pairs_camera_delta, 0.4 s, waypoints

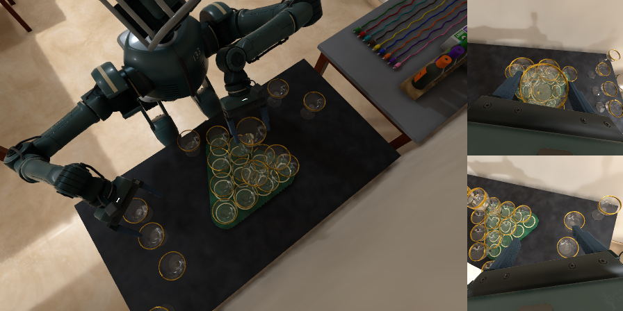R -234 159 720, 58 49 65, -40 87 -30, 104. L 52 -66 760, 29 84 45, -91 39 -15, 87. Base. Camera 1044, 1 -33 -94

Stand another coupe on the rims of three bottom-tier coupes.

R: position x=+0 y=+0 z=+0 | L: position x=+7 y=+20 z=+62 rotation rx=+0.4 ry=-0.8 rz=-1.5 grip=-4 | base forward=+0 left=+0 turn_left=+0.0
